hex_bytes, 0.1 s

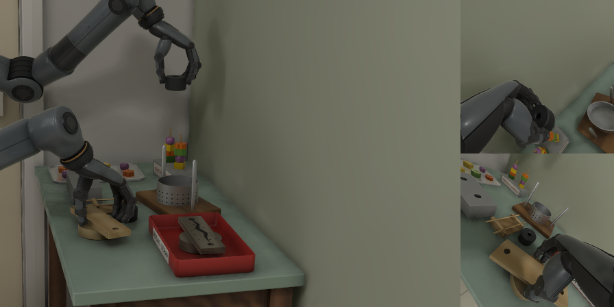R -236 506 1472, -1 100 1, 82 0 57, 59, tips 17 9 124, 27 84 125, 6 84 124, -16 84 121. L -113 266 1795, 0 100 0, -98 0 -17, 42, tips 17 -16 124, 26 -75 125, 6 -73 124, -14 -67 121. Camera 1344, 1 24 97, 100 -5 0

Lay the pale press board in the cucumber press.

7FF8047FF80080080093380083D8007F97C38008007BF8008077C3800800800800800800800B77800800800800800800800800800800800800
